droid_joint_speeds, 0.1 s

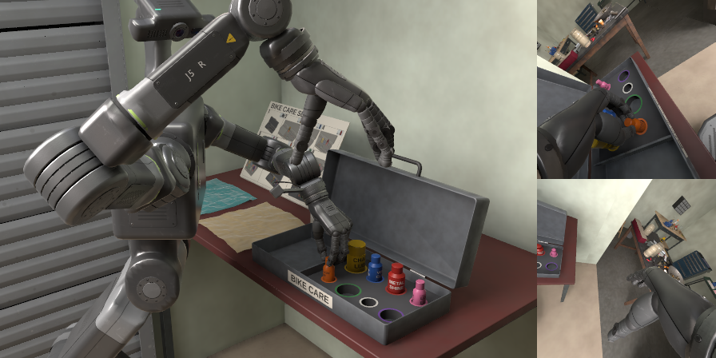R joints 30 111 15 102 111 -90 16, 316 -448 487, 0 0 -100, 100 0 0, 96, tips 15 -12 123, 21 106 124, 4 106 125, -13 107 122, -28 104 102. L joints 54 36 -71 125 44 -71 32, 363 19 83, 0 0 -100, -64 77 0, 10, tips 15 -32 124, 24 -57 125, 6 -58 126, -10 -43 56, -22 -42 51. Torso joints 304. Base. Camera 206 -1221 736, 1 94 -34, 100 -2 -2

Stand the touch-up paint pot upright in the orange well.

[0.00, 0.00, 0.00, 0.00, 0.00, 0.00, 0.00, 0.00, 0.000, 0.000, 0.000, 0.000, 0.000, 0.000, 0.000, 0.000, 0.000, 0.000, 0.000, 0.000, 0.000, 0.000, 0.000, -0.04, 0.01, -0.02, -0.02, -0.05, 0.04, -0.01, 1.00, 0.000, 0.000, 0.000, 0.000, 0.000, 0.000, 0.000, 0.000, 0.000, 0.000, 0.000, 0.000, 0.000, 0.000, 0.000, 0.000, 0.000, 0.000, 0.00]
